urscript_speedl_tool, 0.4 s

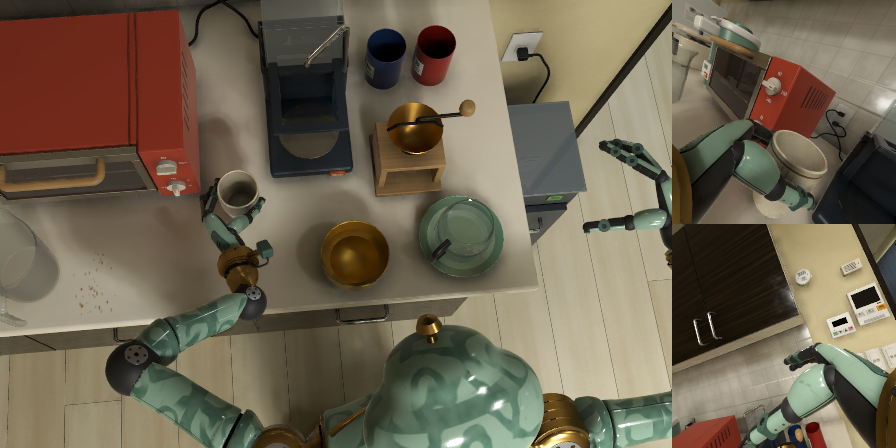R 343 866 325, -94 22 27, 17 -39 91, 81, tips 13 -10 103, 18 89 104, 3 90 105. L -131 1217 439, 34 33 88, 93 0 -36, 63, tips 12 0 105, 17 -78 107, 3 -72 105. Camera 1309, 3 95 30, 100 -3 0

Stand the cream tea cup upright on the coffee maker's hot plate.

speedl(in_tool([-0.002, 0.001, -0.003, 0.00, 0.00, 0.00]), a=5) # right
rq_move(0) # right
set_thumb([0.000, 0.000, 0.000]) # right
set_index([0.000, 0.000, 0.000]) # right
set_middle([0.000, 0.000, 0.000]) # right
speedl(in_tool([0.048, 0.043, 0.119, -0.04, 0.00, 0.02]), a=5) # left
rq_move(103) # left
set_thumb([0.000, 0.000, 0.000]) # left
set_index([0.000, 0.000, 0.000]) # left
set_middle([0.000, 0.000, 0.000]) # left
